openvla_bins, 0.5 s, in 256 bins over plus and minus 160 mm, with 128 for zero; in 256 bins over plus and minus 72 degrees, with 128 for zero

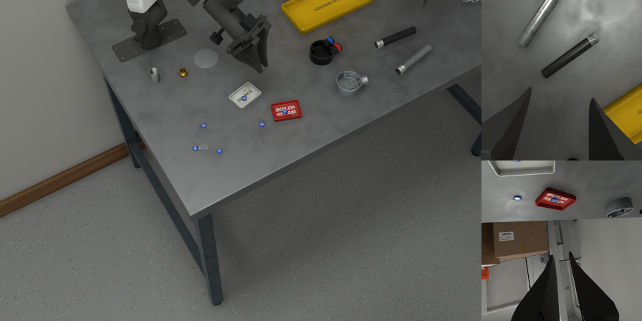R 48 -222 1415, 69 69 23, 56 -71 42, 20. L 430 -413 1538, 0 64 77, -93 -28 23, 75. Camera 1232, -2 -51 -86

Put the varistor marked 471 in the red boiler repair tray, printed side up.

127 128 129 129 127 128 225 128 128 128 128 128 128 255
